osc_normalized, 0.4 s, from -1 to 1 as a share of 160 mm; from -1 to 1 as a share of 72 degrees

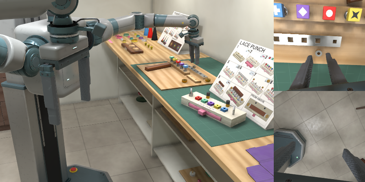R 400 -449 1073, 0 0 -100, 0 -100 0, 128. L 508 776 851, 10 12 -99, -76 65 0, 36. Base. Camera 774 -987 1382, -32 86 -39, 94 35 0

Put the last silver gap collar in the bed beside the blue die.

[0.000, 0.000, 0.000, 0.000, 0.000, 0.000, -1.00, 0.005, -0.003, -0.102, 0.000, 0.000, 0.000, 0.44, 0.000, 0.000, 0.000]
